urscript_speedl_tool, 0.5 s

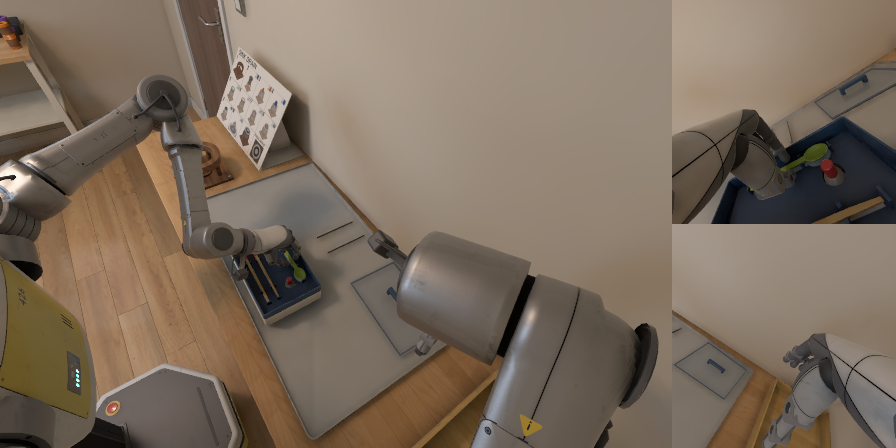R 184 414 190, 0 100 0, 84 0 54, 104, tips 9 -10 133, 25 112 135, 7 113 135, -11 113 131. L -80 738 499, 29 95 11, -77 30 -56, 6, tips 16 -34 133, 17 -65 135, 7 -49 68, -11 -47 60. Base. Camera 802, 4 76 65, 100 -6 0

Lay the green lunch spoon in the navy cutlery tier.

speedl(in_tool([0.000, 0.000, 0.000, 0.00, 0.00, 0.00]), a=5) # right
rq_move(0) # right
set_thumb([0.000, 0.000, 0.000]) # right
set_index([0.000, 0.000, 0.000]) # right
set_middle([0.000, 0.000, 0.000]) # right
set_ring([0.000, 0.000, 0.000]) # right
speedl(in_tool([0.000, 0.000, 0.000, 0.00, 0.00, 0.00]), a=5) # left
rq_move(243) # left
set_thumb([-0.001, -0.002, 0.001]) # left
set_index([0.000, 0.000, 0.000]) # left
set_middle([0.000, 0.004, 0.019]) # left
set_ring([0.000, 0.004, 0.015]) # left
set_base([0.000, 0.000, 0.000])
